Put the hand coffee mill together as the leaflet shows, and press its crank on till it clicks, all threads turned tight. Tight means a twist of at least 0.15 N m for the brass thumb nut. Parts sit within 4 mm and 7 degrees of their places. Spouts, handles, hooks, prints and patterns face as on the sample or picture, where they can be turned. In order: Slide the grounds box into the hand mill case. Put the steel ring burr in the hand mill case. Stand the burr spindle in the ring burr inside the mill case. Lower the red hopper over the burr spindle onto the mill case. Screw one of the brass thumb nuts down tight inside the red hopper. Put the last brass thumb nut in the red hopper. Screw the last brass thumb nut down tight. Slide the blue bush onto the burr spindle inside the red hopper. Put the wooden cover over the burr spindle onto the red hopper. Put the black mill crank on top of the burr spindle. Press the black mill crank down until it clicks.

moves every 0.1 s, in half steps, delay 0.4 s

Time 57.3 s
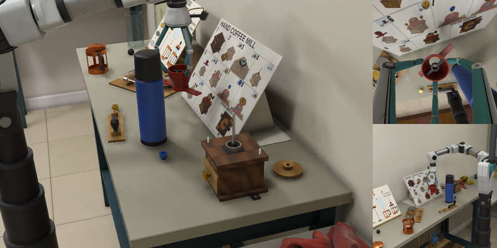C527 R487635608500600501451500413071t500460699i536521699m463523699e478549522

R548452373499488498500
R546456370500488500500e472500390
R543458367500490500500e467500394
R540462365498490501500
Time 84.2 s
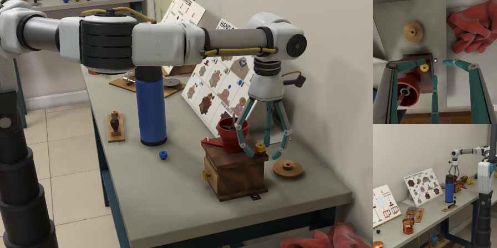C527 R537648498500600501470501405051t500466700i527515699m473516699e458563454

R501496512
R510496528t500503500
R484496540
R439496542t500499500
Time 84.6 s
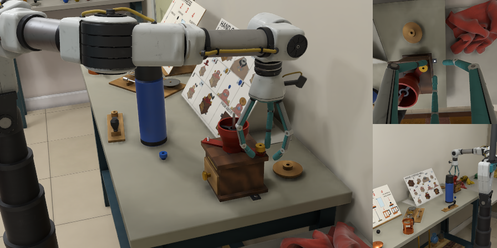C527 R537648497500600500469501405049t500469699i527515699m473516699e458563454

R421498519t500497500
R435496484t500497500
R477496474
R514498485
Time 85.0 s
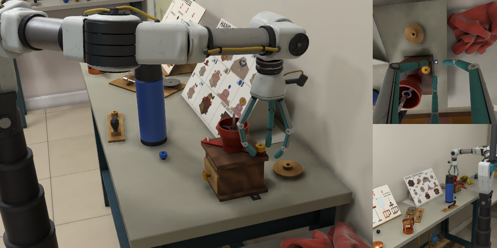C527 R538648500500600500469500405047t500473699i527515699m473516699e460562457

R532498497
R536498499
R534496486
R529498472
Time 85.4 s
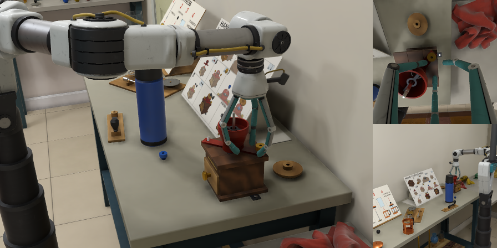C527 R528648501501600500470500405049t500469699i527515699m473516699e455563450

R529498482t500506500
R527500508t500508499
R490498531t500509499
R441498544t500504499
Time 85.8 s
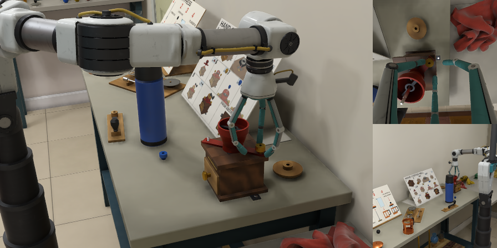C527 R534648500500600501470501405053t500464700i527515699m473516699e458563454

R422496521t500499500e469498463
R436494486t500498500
R477496474
R514498485
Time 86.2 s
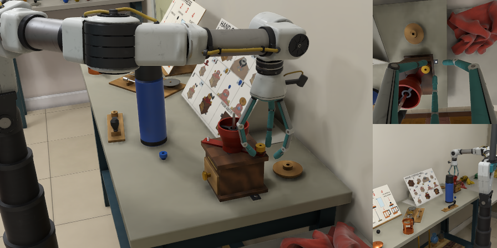C527 R538648500500600501470500405048t500471699i527515699m473516699e460563456

R532498497t500499500
R536498502
R538496488
R539498472t500501500
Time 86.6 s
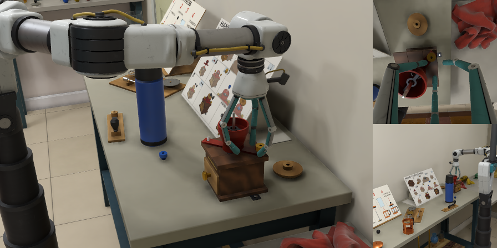C527 R528648501501600500470500405049t500469699i527515699m473516699e455563450

R533500481t500504500
R527498508t500507500
R489496532t500507499
R441496544
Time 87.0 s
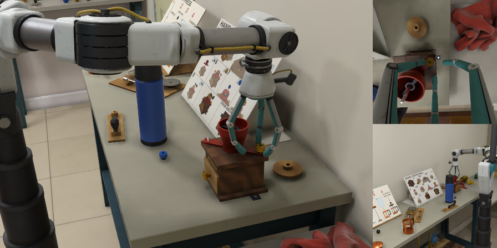C527 R533648501500600500470500404052t500465700i527515699m473516699e458563454

R420496522t500499500
R435494487
R477496474
R514498485
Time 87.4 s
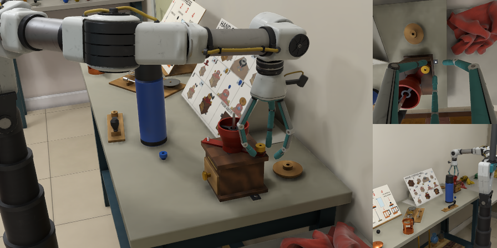C527 R538648500500600501470500405049t500470700i527515699m473516699e460563456

R533498499
R536496502
R537496486
R539498472
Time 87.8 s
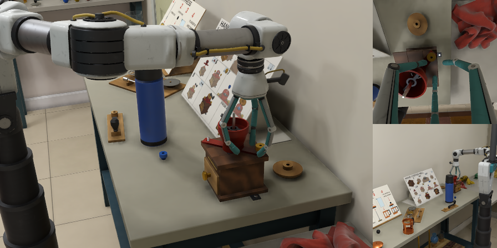C527 R528648501501600500470500405049t500469700i527515699m473516699e455563450

R533500481
R527500508t500507499e523494530
R489498532t500507499
R441496544
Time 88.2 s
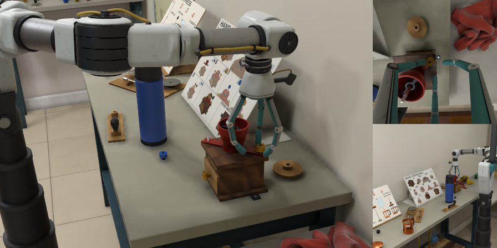C527 R533647501500600500471500404052t500464700i527515699m473516699e458563453

R421496524t500499500
R436494489
R477496474
R512498482
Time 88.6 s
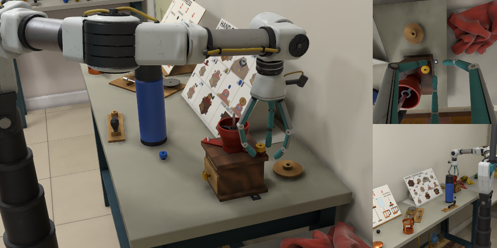C527 R538648500500600500470500405049t500470699i527515699m473516699e460562456

R527498493
R526496499
R525496494
R529496492t500499500
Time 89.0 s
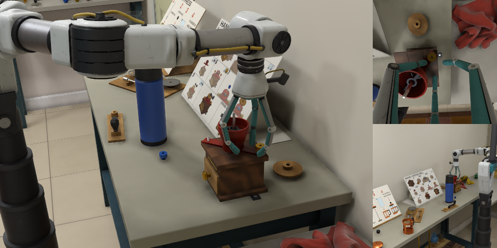C527 R528648501501600500470500405049t500469699i527515699m473516699e455563450

R535498483
R533500474
R526500484t500506499
R519498509t500508499
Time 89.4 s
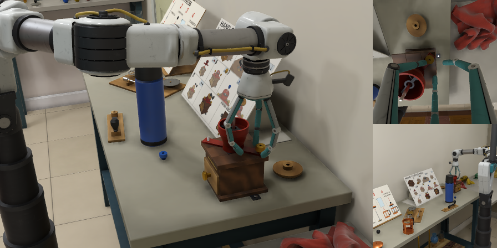C527 R531648500499600500471500404049t500469700i527515699m473516699e457563453

R510496528499490498500t500508499
R500496532499474498500
R488498528499446498500t500499500e506494508
R478498525500422500500
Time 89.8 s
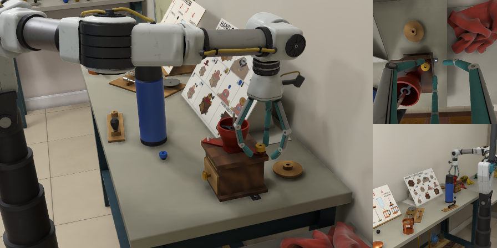C527 R537648498500600501470501405053t500464700i527515699m473516699e458563454

R477500523500416500500
R481500521500426500500t500499500
R486500515500450500500
R490498507500472500500
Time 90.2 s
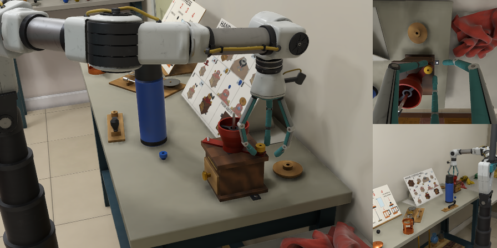C527 R538648502500600500487500401048t500470699i527515699m473516699e460562457

hold
hold
hold
hold
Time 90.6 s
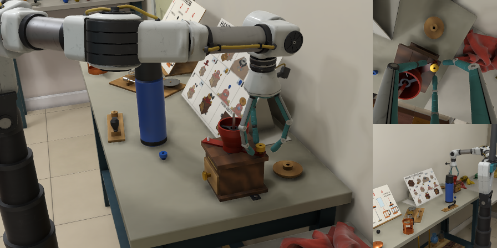C527 R535649505500600500523500403049t500469699i527515699m473516699e460562457

Rt500504500i497498500m504498500
hold
Rt500504500i497498500
Rt500504500i497498500m503498500
Rt500504500i497498500m503498500
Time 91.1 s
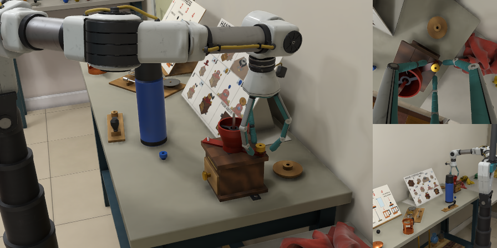C527 R535649505500600500528500404049t500469699i527515699m473516699e460562457

Rt500504500i497498500m503498500
Rt500504501i497498501m503498501
Rt500504501i497499501m503498501
Rt500505500i496498500m504498500
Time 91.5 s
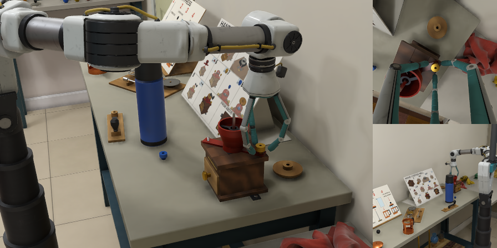C527 R535649505500600500528500404038t500475699i522513699m478513699e460562457

Rt500506500i495497500m505497500
Rt500506500i495497500m505497500
Rt500501500i499500500m505497500
Ri500500499m505497499
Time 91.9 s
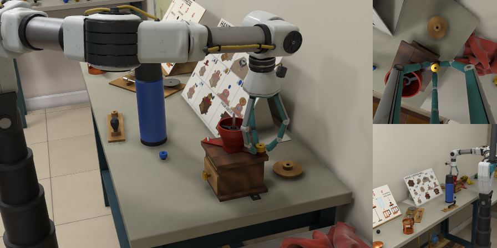C527 R535649505500600500528500404028t500481700i519511700m482510700e460562457

Rt500512496i486492495m512493495
Rt500526490i469482487m527484487
Rt500531487i463479482m533481482
R497496500500512500500
R497496500500528500500i465479482m533480482
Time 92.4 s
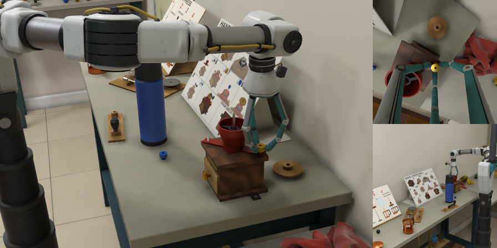C527 R535649505500600500528500404020t500484700i516509700m488507700e460562457

R497496500500548500500i464478482m534479482
R497496500500566500500t500533485i459476478m538476478
R497496500500570500500t500537483i453475474m541473475
R498496501500566500500t500539481i449476471m541470472
R500496500500548500500i446480471m538468473
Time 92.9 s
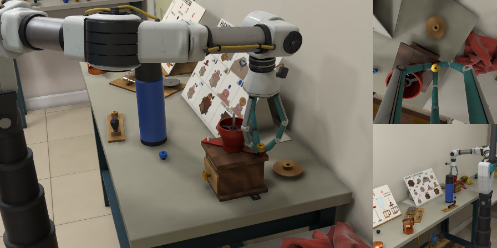C527 R535649505500600500520500402017t500486699i516508699m489508699e460562457

Ri445483471m535466473
Ri444485471m533464474
Ri443486471m533463474
Rt501538482i443487471m533462474
